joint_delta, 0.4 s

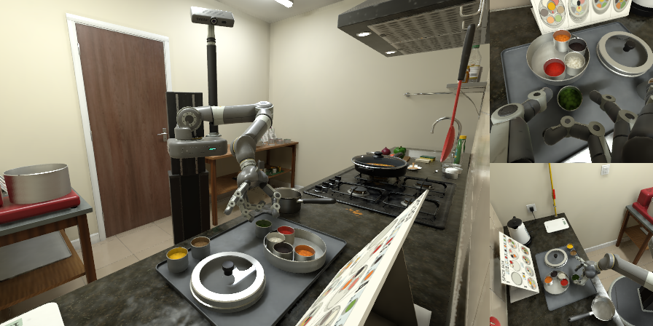R joints -83 84 -71 127 126 51 7, 636 146 79, 71 -1 -71, 0 -100 2, 68, tips 0 -47 176, 30 126 155, 0 44 178, -30 -25 119. Torso joints 850. Camera 1299 -174 419, -91 35 -22, 36 93 0

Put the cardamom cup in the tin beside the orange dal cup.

R502531522488536500498499t500500500m500500500r500500500
